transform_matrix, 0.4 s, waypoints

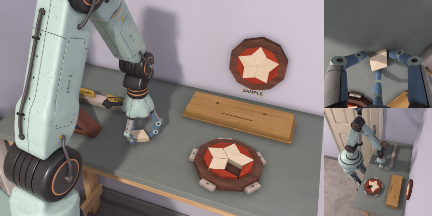R 322 68 900, 0 1 -100, 98 22 0, 59, tips 0 -38 146, 33 19 147, -32 19 146. Base. Camera -283 -524 1621, 62 51 -59, 64 -77 1
matrix: -0.222 0.975 0.000 0.322 0.975 0.222 0.006 0.068 0.006 0.002 -1.000 0.900; gripper: 0.059; thumb: 0.000 -0.038 0.146; index: 0.033 0.019 0.147; middle: -0.032 0.019 0.146
base: 0.000 0.000 0.000

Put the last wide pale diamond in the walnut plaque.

matrix: -0.214 0.977 0.002 0.322 0.977 0.214 0.006 0.068 0.006 0.003 -1.000 0.900; gripper: 0.046; thumb: 0.000 -0.029 0.146; index: 0.026 0.015 0.147; middle: -0.026 0.015 0.146
